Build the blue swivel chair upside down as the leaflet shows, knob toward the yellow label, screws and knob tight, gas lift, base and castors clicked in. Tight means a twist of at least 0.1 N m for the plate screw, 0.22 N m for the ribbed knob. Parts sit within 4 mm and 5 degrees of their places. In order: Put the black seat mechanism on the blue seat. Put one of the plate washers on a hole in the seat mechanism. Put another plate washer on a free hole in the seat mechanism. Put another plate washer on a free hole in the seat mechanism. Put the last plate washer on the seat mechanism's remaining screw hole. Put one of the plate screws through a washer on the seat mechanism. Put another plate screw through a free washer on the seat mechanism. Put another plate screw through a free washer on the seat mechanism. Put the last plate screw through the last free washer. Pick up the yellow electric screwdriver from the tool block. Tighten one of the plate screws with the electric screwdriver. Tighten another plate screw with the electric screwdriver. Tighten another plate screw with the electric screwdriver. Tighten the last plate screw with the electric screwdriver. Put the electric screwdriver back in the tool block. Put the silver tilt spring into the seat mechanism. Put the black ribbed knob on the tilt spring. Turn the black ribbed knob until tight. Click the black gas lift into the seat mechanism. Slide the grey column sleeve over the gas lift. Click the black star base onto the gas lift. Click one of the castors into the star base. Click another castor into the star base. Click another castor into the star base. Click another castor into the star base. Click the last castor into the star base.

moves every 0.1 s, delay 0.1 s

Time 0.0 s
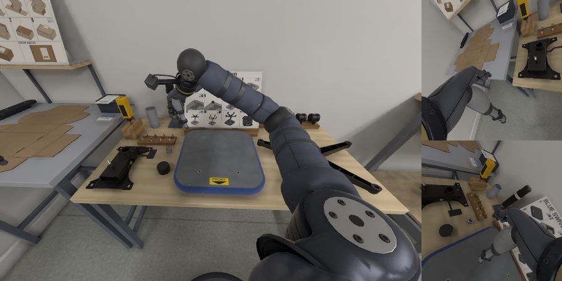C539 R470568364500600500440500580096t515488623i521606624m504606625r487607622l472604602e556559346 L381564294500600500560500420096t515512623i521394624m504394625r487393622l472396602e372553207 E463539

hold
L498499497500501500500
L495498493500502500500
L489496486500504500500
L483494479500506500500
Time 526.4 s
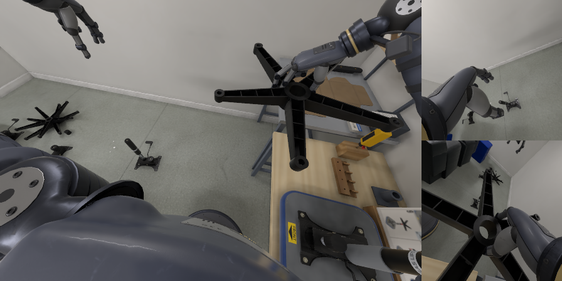C557 R563569337501600500405500532070t514506625i522590628m506593625r490543555l478542551e617558270 L411550365501600500508500400077t515500624i524407626m506407625r490460566l479461559e375547287 E521557

R500497498 L501499499 B500500431
B500500426
B500500422
R501496498 B500500420
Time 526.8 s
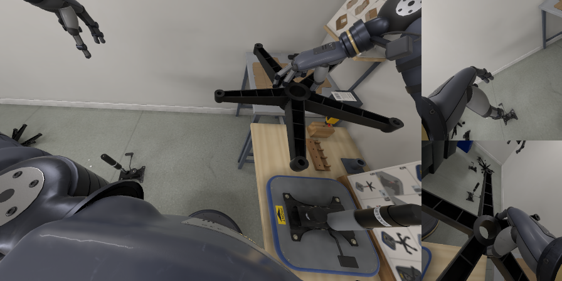C557 R563570337500600500405500532070t514506625i522590628m506593625r490543555l478542551e617558270 L412550366501600500508500400077t515500624i524407626m506407625r490460566l479461559e375547287 E521557

B500500419
B500500419
B500500419
B500500421
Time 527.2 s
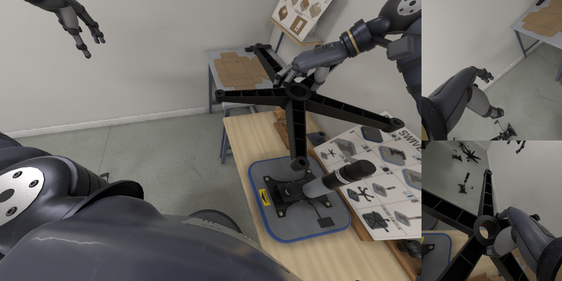C557 R563570337500600500405500532070t514506625i522590628m506593625r490543555l478542551e617558269 L412550366500600500508500400077t515500624i524407626m506407625r490460566l479461559e375547287 E521557

B500500424
B500500429
B500500434
R498496499 B500500441
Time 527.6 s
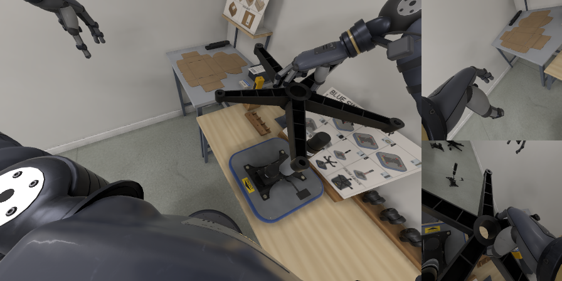C557 R563570337500600500405500532070t514506625i522590628m506593625r490543555l478542551e617558270 L412550366500600500508500400077t515500624i524407626m506407625r490460566l479461559e375547287 E521557

B500500448
B500500455
L498500498 B500500463
R498497499 B500500472
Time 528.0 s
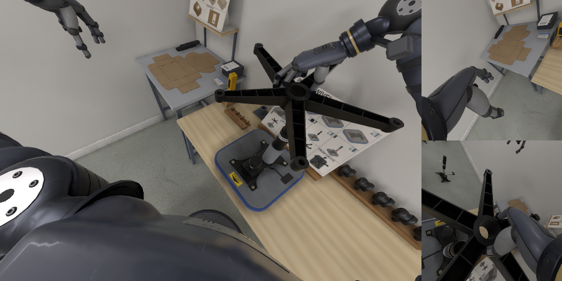C557 R563570337500600500405500532070t514506625i522590628m506593625r490543555l478542551e617558270 L412550366500600500508500400077t515500624i524407626m506407625r490460566l479461559e375547287 E521557

B500500482
R497496499 L497500498 B500500492
hold
hold
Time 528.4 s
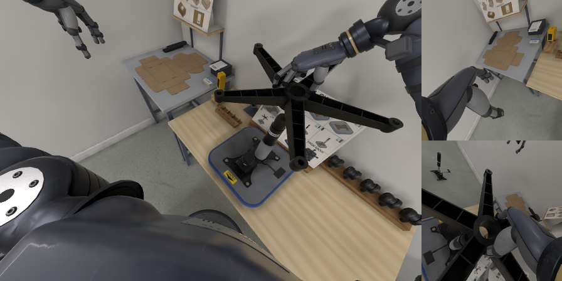C557 R563570337500600500405500532070t514506625i522590628m506593625r490543555l478542551e617558270 L411550365500600500508500400077t515500624i524407626m506407625r490460566l479461559e374547287 E521557

hold
L500499499
hold
R500497499 L500499499
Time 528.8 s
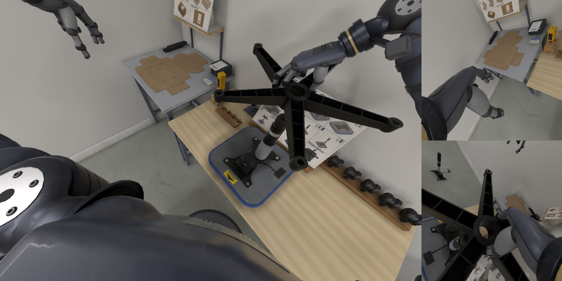C557 R563569337500600500405500532070t514506625i522590628m506593625r490543555l478542551e617558270 L411550365500600500508500400077t515500624i524407626m506407625r490460566l479461559e374547287 E521557

hold
hold
hold
R501500498498500500500
R502503496497501501500
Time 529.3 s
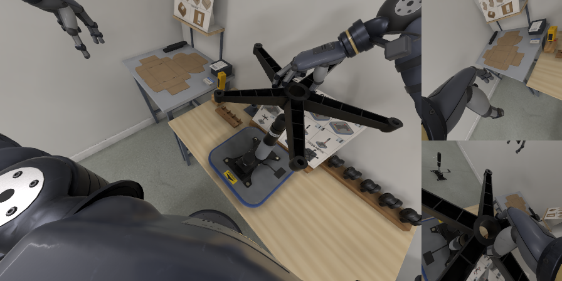C557 R563570337500600500405500532070t514506625i522590628m506593625r490543555l478542551e617558270 L411550365500600500508500400077t515500624i524407626m506407625r490460566l479461559e375547287 E521557

R503508495496501501500
R504511495495501502500
R504512495495501502500
R503512495496501501500
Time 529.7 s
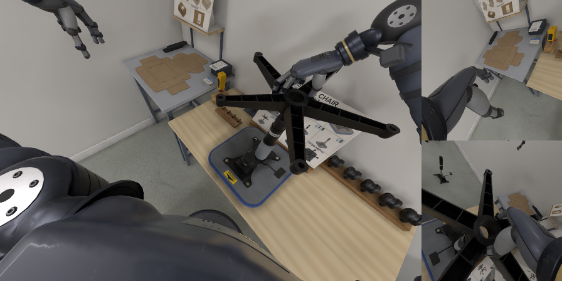C557 R564575335498600494406500534070t514506625i522590628m506593625r490543555l478542551e618560269 L411550365500600500508500400077t515500624i524407626m506407625r490460566l479461559e374547287 E521557

R502509496497500501500
R501505497498500501500
hold
hold
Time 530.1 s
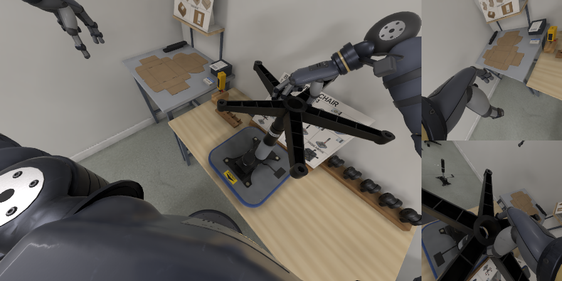C557 R565580334497599490406500534070t514506625i522590628m506593625r490543555l478542551e618564267 L411550365500600500508500400077t515500624i524407626m506407625r490460566l479461559e374547287 E521557

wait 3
R500497499
hold
R500497498
R500497498
hold
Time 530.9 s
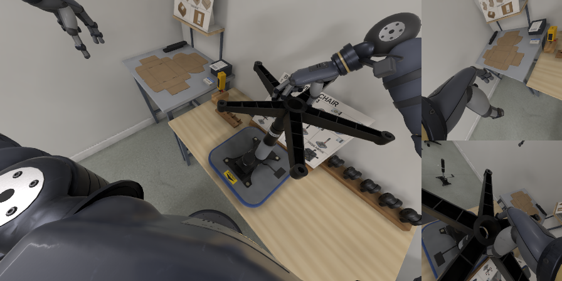C557 R565580334497600491406500534070t514506625i522590628m506593625r490543555l478542551e619564267 L411550365500600500508500400077t515500624i524407626m506407625r490460566l479461559e374547287 E521557

hold
R499498500499500500500
R498500501
R498503501
R498504500499499500500
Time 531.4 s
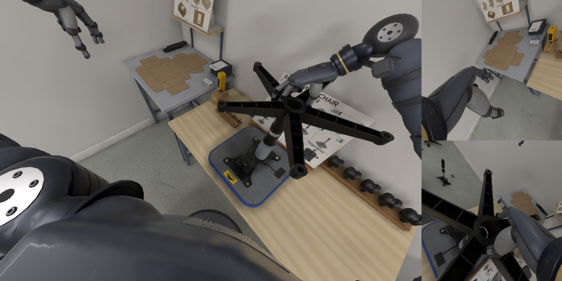C557 R565581334497599490406501534070t514506625i522590628m506593625r490543555l478542551e618564267 L411550365500600500508500400077t515500624i524407626m506407625r490460566l479461559e374547287 E521557

R499505499
R499505499499500500500
R500505499
R500503498
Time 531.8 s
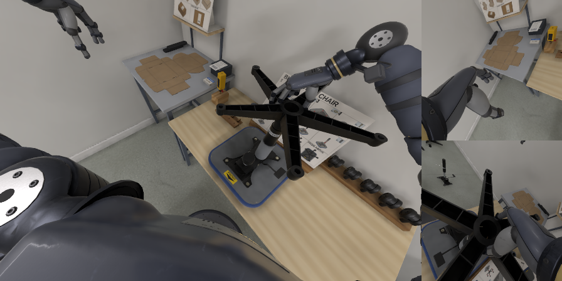C557 R565584334497599489406501534070t514506625i522590628m506593625r490543555l478542551e618566267 L411550365500600500508500400077t515500624i524407626m506407625r490460566l479461559e374547287 E521557

R501501498t503547489i502492500m498470495
hold
hold
R501501498
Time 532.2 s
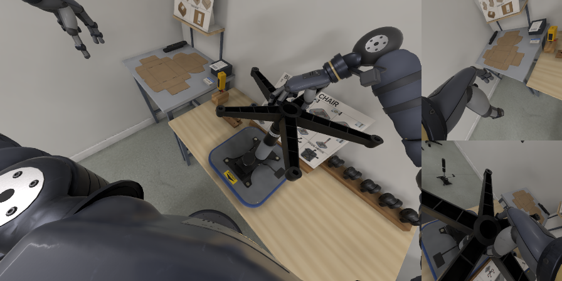C557 R565586334497599489406501534070t513506625i522590628m506593625r490543555l478542551e618567267 L411550365501600500508500400077t515500624i524407626m506407625r490460566l479461559e375547287 E521557

R501506499
R501510499
R500511499
R500511499
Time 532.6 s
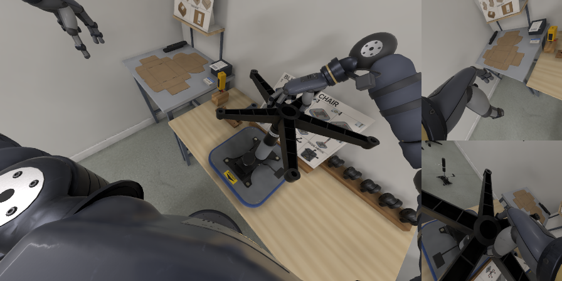C557 R565589334497599489406501534070t513506625i522590628m506593625r490543555l478542551e618568266 L411550365501600500508500400077t515500624i524407626m506407625r490460566l479461559e375547287 E521557

R500510499
R500509499
R500507499t505548489
R501508499
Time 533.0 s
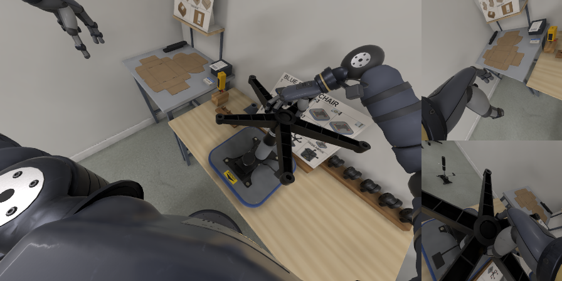C557 R564594335497599489406501534070t513506625i522590628m507593625r490543555l478542551e618571265 L411550365501600500508500400077t515500624i524407626m506407625r490460566l479461559e375547287 E521557

R501511499
R501514499
R501516499
R501517499t505547489i500484500m499474495
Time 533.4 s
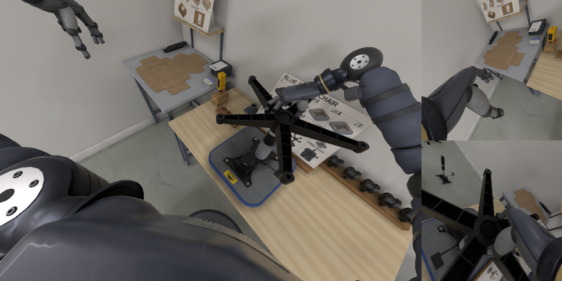C557 R565595335497599490406500534070t513506625i522590628m507593625r490543555l478542551e618572266 L411550365501600500508500400077t515500624i524407626m506407625r490460566l479461559e375547287 E521557

Re502503496
hold
hold
hold
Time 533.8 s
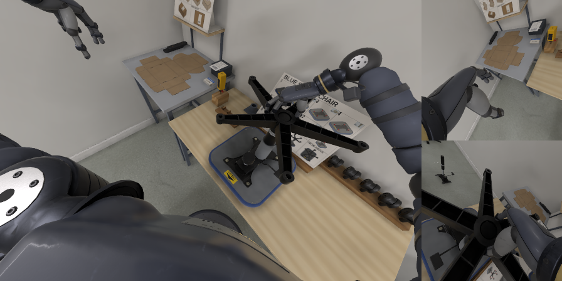C557 R565595336497600491406500534070t513505625i522588629m507592625r490543555l478542551e619571266 L411550365501600500508500400077t515500624i524407626m506407625r490460566l479461559e375547287 E521557

R502511498
R502505498
R502500499
R502495498
R502493498
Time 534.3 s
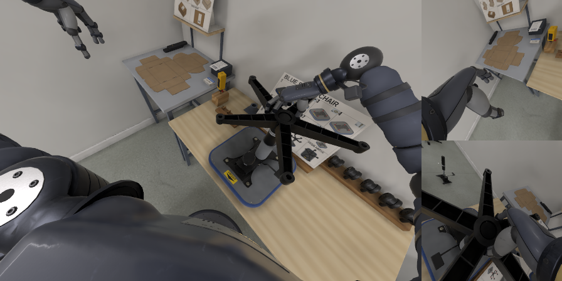C557 R564595335497599489406501534070t513505625i522588629m507592625r490543555l478542551e618571265 L411550365501600500508500400077t515500624i524407626m506407625r490460566l479461559e375547287 E521557

R501491498
hold
hold
hold
R501496498t504537495i500490501m499481498
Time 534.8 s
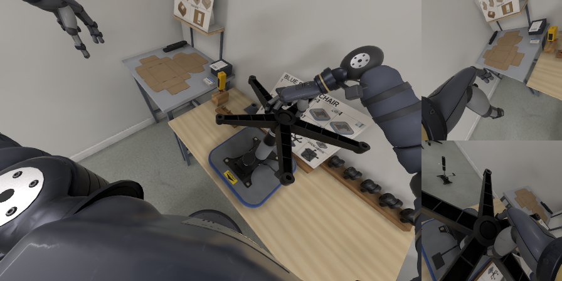C557 R564595334497599489406501534070t513505625i521588629m507592625r490543555l478542551e618571265 L411550365501600500508500400077t515500624i524407626m506407625r490460566l479461559e375547286 E521557

R502498498t501513500i500497501m500493500
R502499498t500499500i500501500m500501500
R501499499t500497500i500502500m500501500
R501499499500500500500t500497500m500502500
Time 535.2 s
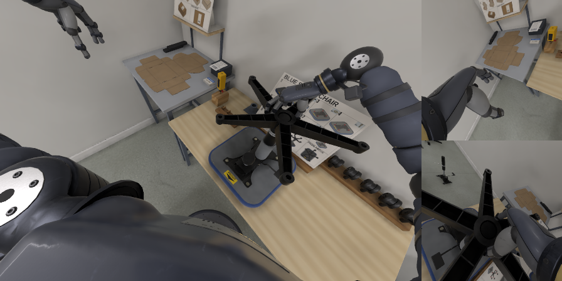C557 R565595335497599489406501534073t512504624i521590628m508594625r490543555l478542551e619571265 L411550365501600500508500400077t515500624i524407626m506407625r490460566l479461559e375547287 E521557

R501498499t501496500m500503500
R501495499t502483497i502508498m499512500r500498504l501498503
R501491499t503484498i503513497r500499503l501497504
R501485499t502490499i504516496m499507500r500498507l500499504
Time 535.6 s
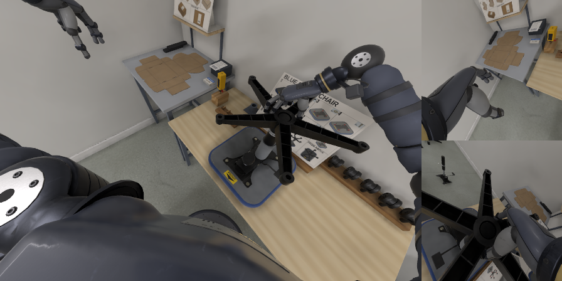C557 R565593335497599489406501534090t513493623i521594628m507603625r490542558l478541552e618570266 L411550365501600500508500400077t515500624i524407626m506407625r490460566l479461559e375547287 E521557

R500482499t501499500i503516495m499501500r500499504l500499502
R499484499i501506498l500500502
R500489500t500502501i499500500r500500502
R500495500i499497501m500499500r500500502l500500502
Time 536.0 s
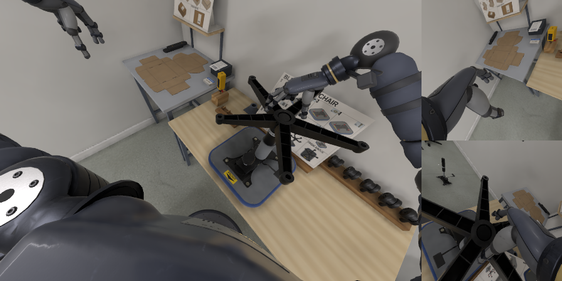C557 R565587335497599489406501534096t515488623i525609623m506606625r490540562l478540556e618567267 L411550365501600500508500400077t515500624i524407626m506407625r490460566l479461559e375547287 E521557

Rr500500502
Rr500500502l500500502
Rr500500502
Ri500499501l501500501
Rl501500501
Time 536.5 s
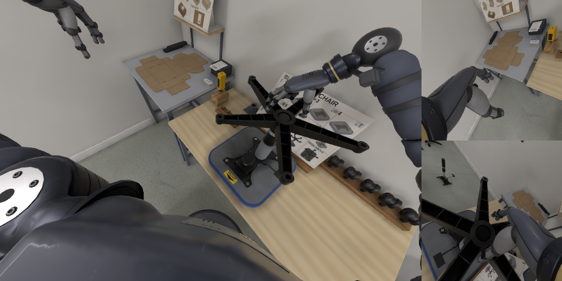C557 R565586335497599489406501534096t515489623i524606624m506605625r490540566l478540559e618567267 L411550365501600500508500400077t515500624i524407626m506407625r490460566l479461559e375547287 E521557

R500500501
hold
hold
hold
R500495500t500511501i500493500m500492500
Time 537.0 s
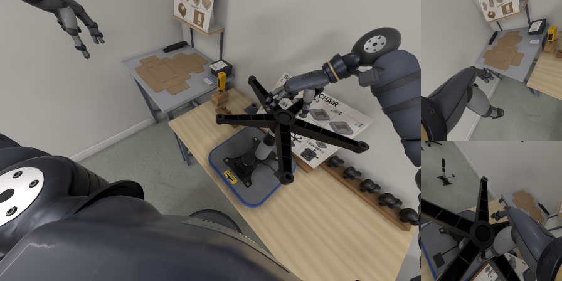C557 R565586335497599489406501534096t515489623i524603625m506605625r490540566l479540559e618567267 L411550365501600500508500400077t515500624i524407626m506407625r490460566l479461559e375547287 E521557

R501491499t500515501i500489500m500488500
R504486497500502500500t500513501i500490500m500488500
R508482495500505500500t500503500i500498500m500499500
R514479491500508500500t501512500i500494500m500493500r500500499l500500499
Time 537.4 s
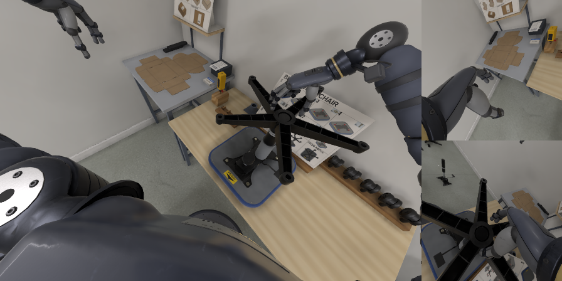C557 R565582334497599489406501535076t515502625i523592626m506594625r490540566l479540559e618565267 L411550365501600500508500400077t515500624i524407626m506407625r490460566l479461559e375547287 E521557

R520479487501511500500t500503500i500498500m500496500r499500500l500499500
R526482483501514499500i500497500m500495500r499500500e520489474
R530484481501517499500t500508500i500496500m500495500r500500499
R533486480501518500500t501524497i499488500m500489499r500500497l500501498
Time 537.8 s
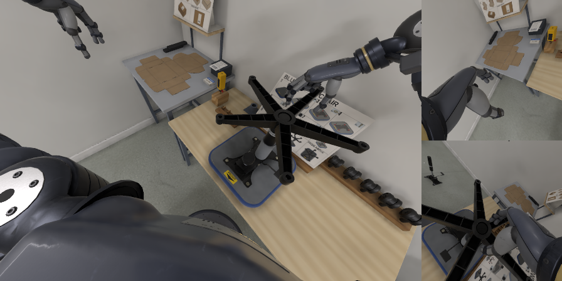C557 R573574329496600491413501549066t515508625i523589626m506589625r490540566l479539559e625561260 L411550365501600500508500400077t515500624i524407626m506407625r490460566l479461559e375547287 E521557

R534489480501518500500t500502500i500499500m500497500r501500500l501500500
R537494481500518500500t500489500m500503500r500500501
R540498483500518499500r500500502l500500501
R543504484500518499500l500500501
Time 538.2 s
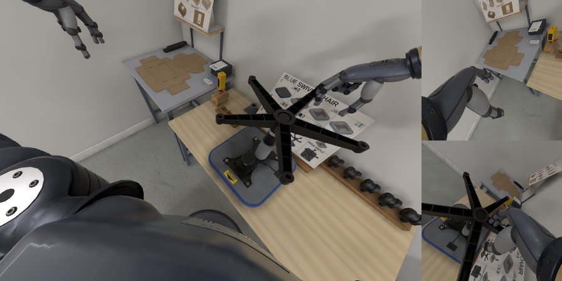C557 R588569321494600494430500571055t515514625i523585626m506584625r490540565l479539559e633559244 L411550365501600500508500400077t515500624i524407626m506407625r490460566l479461559e375547287 E521557

R546508485500518499500
R548512487500518499500i500501500
R547515489501518499500
R545517492501518499500e503497468
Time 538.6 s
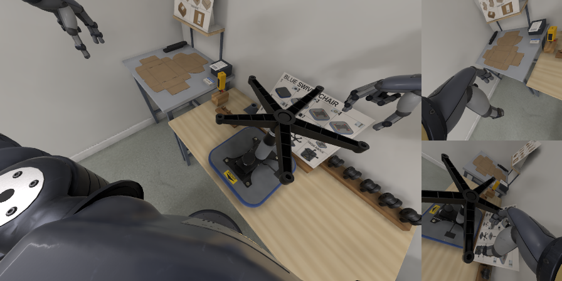C557 R608572315494600496452501588065t515507625i523587626m506587625r490540566l479539560e637559228 L411550365501600500508500400077t515500624i524407626m506407625r490460566l479461559e375547287 E521557

R543519494500519499500e502495471
R542521495500519499500e501497477
R541522496500518499500
R540522498500518499500
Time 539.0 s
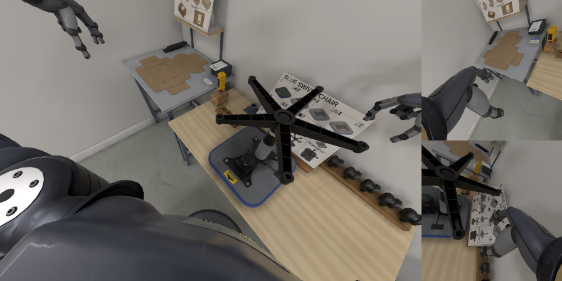C557 R627580312494600498478500598065t515507625i523587626m506587625r490540566l479539560e638558215 L411550365501600500508500400077t515500624i524407626m506407625r490460566l479461559e375547287 E521557

R539523498500518498500
R539523498500518498500
R537524498501518498500
R532529501500518499500
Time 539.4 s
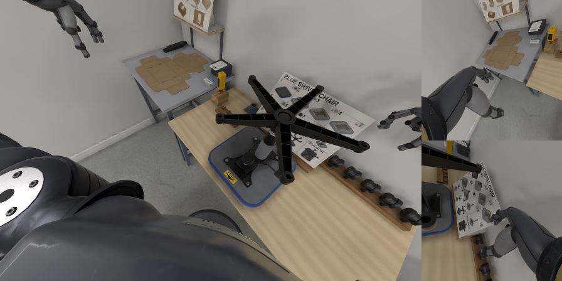C557 R645590311495600499505501600065t515507625i523587626m506587625r490540566l479539560e638558210 L411549365501600500508500400077t515500624i524407626m506407625r490460566l479461559e375547287 E521557

R526535504500518499500
R519542507500518498500
R513547509500518498500
R509550511500519499500
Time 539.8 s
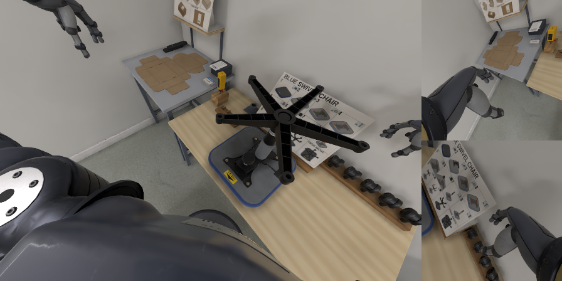C557 R657605313497600500532501595066t515507625i523587626m506587625r490540566l479539560e638561211 L411549365501600500508500400077t515500624i524407626m506407625r490460566l479461559e375547287 E521557

R507552513500519499500
R506553513500518498500
R505553513499518498500
R505552512499517499500e491523526
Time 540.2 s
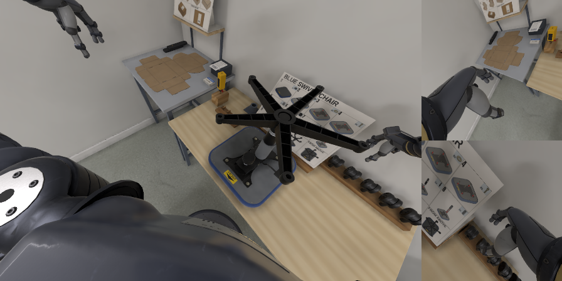C557 R661627318498600501557500582066t515507625i523587626m506587625r490540566l479539560e636570218 L411549365501600500508500400077t515500624i524407626m506407625r490460566l479461559e375547287 E521557

R505549512500516499500e490521526
R504542509500513499500e489521522
R502534507500510499500e490519518
R501523505500506499500
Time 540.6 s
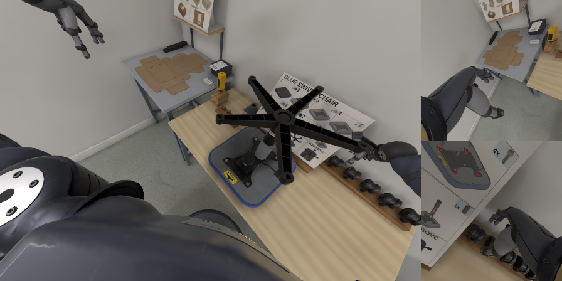C557 R663648322499600500574501567066t515507625i523587626m506587625r490540566l479539560e632580228 L411550365500600500508500400077t515500624i524407626m506407625r490460566l479461559e375547287 E521557

R500514502
R500506501
hold
hold
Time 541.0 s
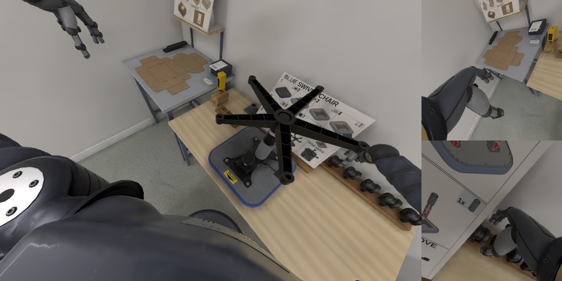C557 R663655323500600500578500563066t515507625i523587626m506587625r490540566l479539560e630584232 L411550365500600500508500400077t515500624i524407626m506407625r490460566l479461559e375547287 E521557

R500499499500501500500
hold
R500500500
hold
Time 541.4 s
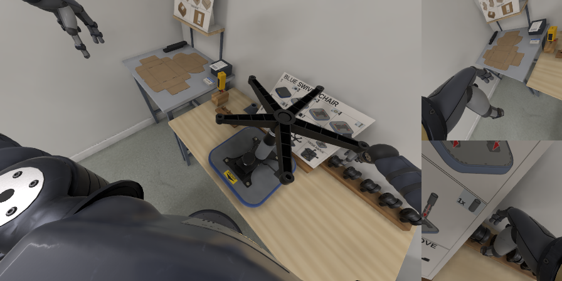C557 R663655323500600500578500562066t515507625i523587626m506587625r490540566l479539560e630584232 L411549365501600500508500400077t515500624i524407626m506407625r490460566l479461559e375547287 E521557

hold
R500502502
R500505504500501500500
R499510506500502500500
R498515507
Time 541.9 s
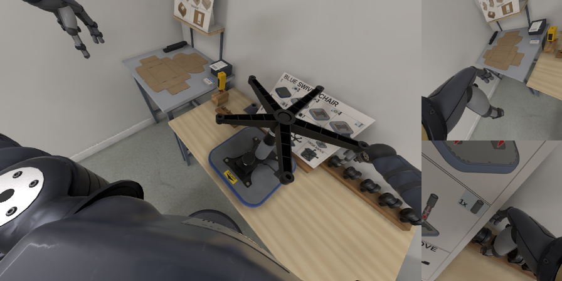C557 R664657325500600500579500561066t515507625i523587626m506587625r490540566l479539560e629584233 L411549365501600500508500400077t515500624i524407626m506407625r490460566l479461559e375547287 E521557

R499518505500501500500
R499517503
R500513501
R500508500
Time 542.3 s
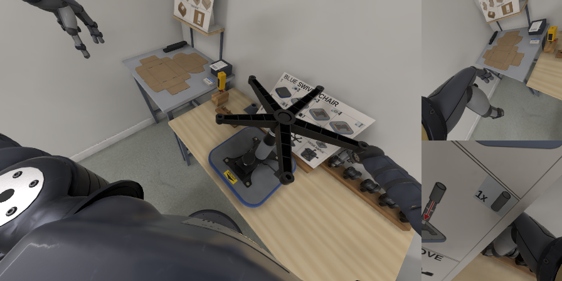C557 R663664327500600500580500560066t515507625i523587626m506587625r490540566l479539560e626588237 L411550365501600500508500400077t515500624i524407626m506407625r490460566l479461559e375547287 E521557

hold
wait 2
Rt500504500i500497500m500495500
hold
Rt500504500i500497500m500495500
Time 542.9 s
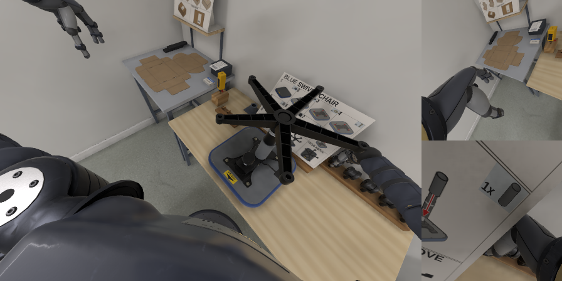C557 R663665327500600500580500560064t515507625i523587626m506586625r490540566l479539560e625589238 L411550365501600500508500400077t515500624i524407626m506407625r490460566l479461559e375547287 E521557

Rt500504500i500497500m500495500
Rt500504500i500496500m500495500
Rt499504500i500496500m500495500
Rt499499500i500496500m500495500
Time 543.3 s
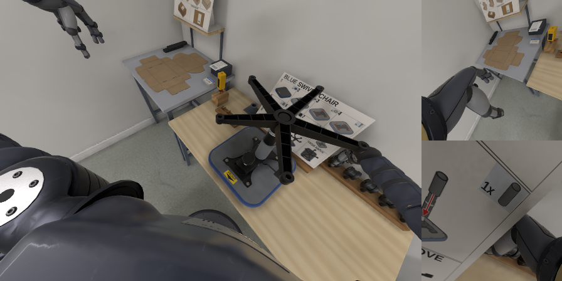C557 R663665327500600500580500560054t516512625i523582626m506579625r490540566l479539560e625589238 L411549365501600500508500400077t515500624i524407626m506407625r490460566l479461559e375547287 E521557

Ri500495500m501500500
Ri500495500m500501500
Ri500494500
Rt500508499i500496499m500496499
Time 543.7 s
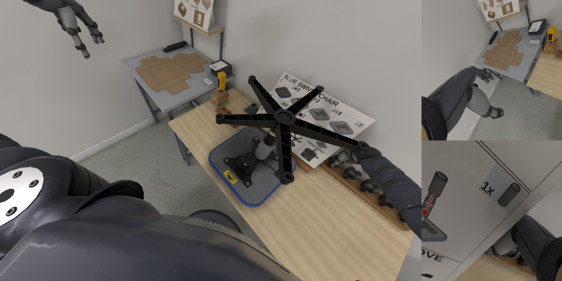C557 R663665327500600500580500560052t515511625i523577626m507578625r490540566l479539560e625589238 L411549365501600500508500400077t515500624i524407626m506407625r490460566l479461559e375547287 E521557

Rt502527495i499488497m500487496r500500497l500501498
Rt504543487i498480494m499479493l501500497
R500500500t505547484i498476493m499478492r500500497l501500497
Rt505547483i498474493m499475492r500500497l501500497
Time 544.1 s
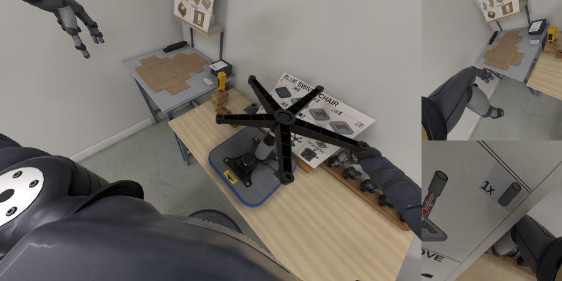C557 R663665327500600500580500560047t515514624i523575625m506576625r490540564l479539558e625589238 L411549365501600500508500400077t515500624i524407626m506407625r490460566l479461559e375547287 E521557

Rr500500497
Rm499475491r500500497l500500498
Rr500500497l500500498
hold
